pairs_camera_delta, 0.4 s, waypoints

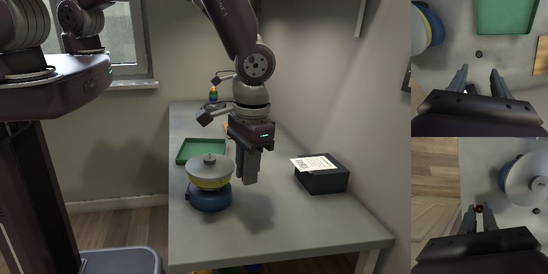R 84 77 541, 1 91 41, -37 -38 85, 19. L 120 -36 782, 4 91 41, 32 -40 86, 51. Base. Camera 437, -2 -91 -41

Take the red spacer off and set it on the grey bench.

R: position x=+21 y=+93 z=+12 rotation rx=-0.5 ry=-7.1 rz=-3.9 grip=-18 | L: position x=+0 y=+0 z=+0 rotation rx=+0.0 ry=+0.0 rz=+0.1 | base forward=+0 left=+0 turn_left=+0.0
